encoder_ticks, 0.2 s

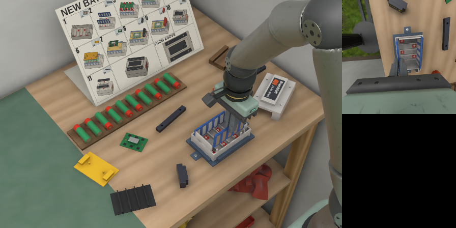R joints -8 19 -18 128 14 35 69, 423 -43 100, 0 4 -100, 100 1 0, 3. Torso joints 525. Base. Camera -104 582 1065, 51 -41 -75, -63 -78 0
1955,2270,1846,3503,2209,2444,2833,3,525,0,0,2048

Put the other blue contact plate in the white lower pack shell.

1965,2277,1853,3505,2222,2433,2820,0,525,0,0,2048
